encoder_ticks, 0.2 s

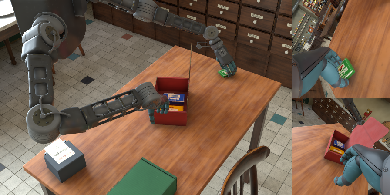R joints 31 66 -46 114 91 -58 -44, 435 -228 954, 1 0 -100, 24 97 0, 52, tips 15 14 124, 21 81 125, 4 80 125, -13 81 121. L joints 53 20 -45 27 82 -42 -85, 733 295 816, 29 17 -94, -52 86 -1, 51, tips 16 -15 124, 20 -81 125, 4 -80 126, -13 -76 122. Torso joints 424. Base. Camera 597 -1230 1914, -15 75 -65, 99 16 -5
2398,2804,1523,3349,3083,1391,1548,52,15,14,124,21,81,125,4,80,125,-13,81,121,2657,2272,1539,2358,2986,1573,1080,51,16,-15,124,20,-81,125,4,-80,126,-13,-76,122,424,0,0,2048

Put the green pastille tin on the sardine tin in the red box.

2397,2805,1523,3350,3083,1392,1549,52,15,14,124,21,81,125,4,80,125,-13,81,121,2654,2275,1534,2362,2980,1573,1089,36,15,-28,123,21,-73,125,4,-69,125,-13,-73,122,424,0,0,2048
